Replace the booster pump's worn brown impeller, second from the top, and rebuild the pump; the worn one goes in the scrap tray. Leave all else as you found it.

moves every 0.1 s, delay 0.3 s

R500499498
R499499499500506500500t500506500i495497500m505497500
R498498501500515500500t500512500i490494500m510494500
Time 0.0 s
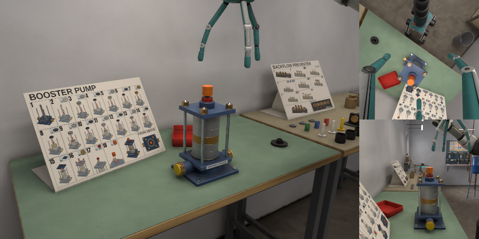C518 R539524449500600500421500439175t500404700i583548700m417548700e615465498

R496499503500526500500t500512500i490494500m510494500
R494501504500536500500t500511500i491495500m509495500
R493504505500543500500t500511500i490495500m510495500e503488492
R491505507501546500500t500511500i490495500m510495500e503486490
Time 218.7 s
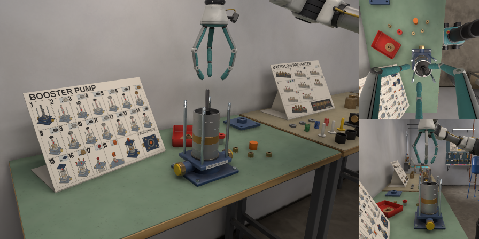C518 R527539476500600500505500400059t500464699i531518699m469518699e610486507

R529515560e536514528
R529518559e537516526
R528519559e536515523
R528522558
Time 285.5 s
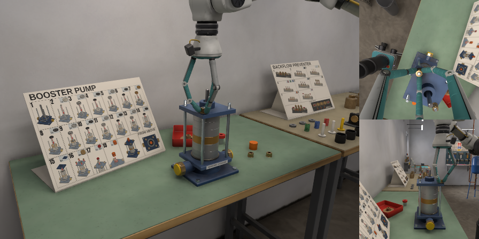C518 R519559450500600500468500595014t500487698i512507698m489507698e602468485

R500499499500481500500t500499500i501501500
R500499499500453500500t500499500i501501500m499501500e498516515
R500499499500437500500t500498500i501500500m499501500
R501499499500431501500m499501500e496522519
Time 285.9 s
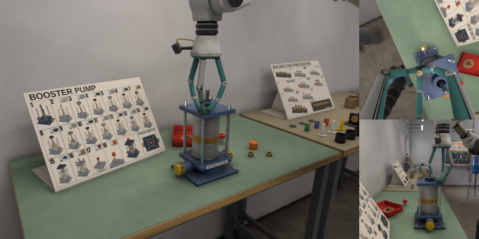C518 R519559450500600500531500595015t500486698i512507699m489508698e603462480

R501499499500429501500
R501499499500429500500i500499499e497522516
R501499499500429500500
R500499499500429500500i501501500m499500500
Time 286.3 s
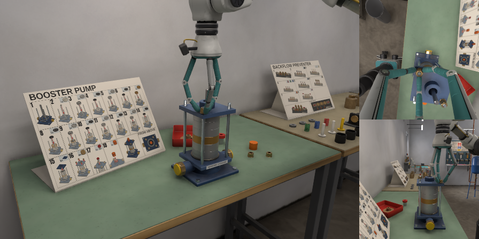C518 R519559450500600500470500595021t500483699i514509699m486509699e602468485

R500499499500429500500e496522511
R500499499500429500500
R500499499500428500500e497519508
R500500498500428500500t500499500i501500500m499501500
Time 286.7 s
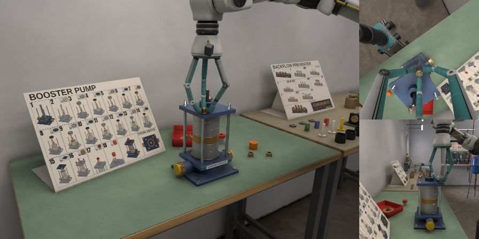C518 R519559450500600500409500542021t500483698i515509698m486509699e601476491

R500499499500428500500t500498501
R501499499500429500500t500497501i502501501m498501501e497518506
R501499499500429500500
R500499499500429501500e498513504
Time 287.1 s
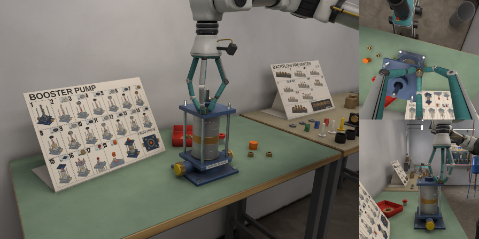C518 R519559450500600500408500461022t500483698i515509699m485509699e600483494

R500500499500429501500
R500500499500429500500
R500499498501428500500e498515502
R500499498501428500500
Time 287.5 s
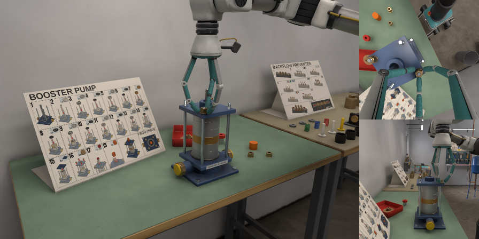C518 R519559450500600499466500406027t500481699i517510700m483510700e599488496

R500499498500428500500e498510502
R501500499500429500500
R500499499500429500500
R500499499500429500500e498513501
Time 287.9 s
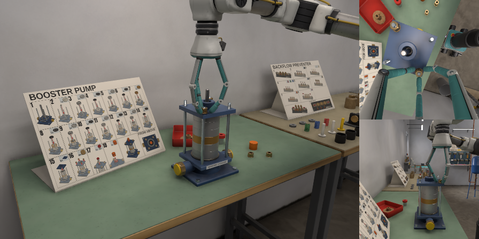C518 R519559450500600500547500412027t500481699i517510700m483510700e598493497

R500499498500436501500t500505500i495497500m504497500
R501500498500450500500
R501500499500467500500t500505500i495497500m504497500
Rt500503499i496498498m504498499
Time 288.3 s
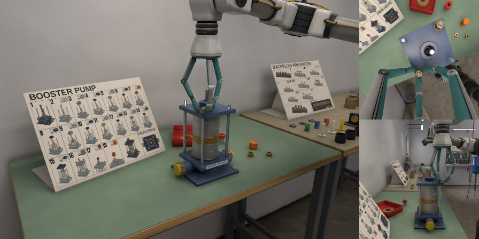C518 R519559450500600500597500475027t500481699i517510700m483510700e597497497

Rt500509497i489494495m511494496
Rt500513495i485491493m515492493
Ri485491494
Ri485491494m514492494
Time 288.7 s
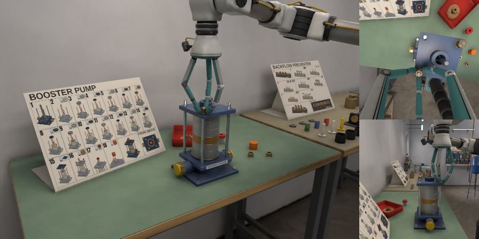C518 R519559450501600500598500522017t500485700i513507700m487507700e597500497

R501498499500502500500
R501498499500515500500e501495500
R500498499500532500500
R500498499501550500500
R501498499501562500500e502492500
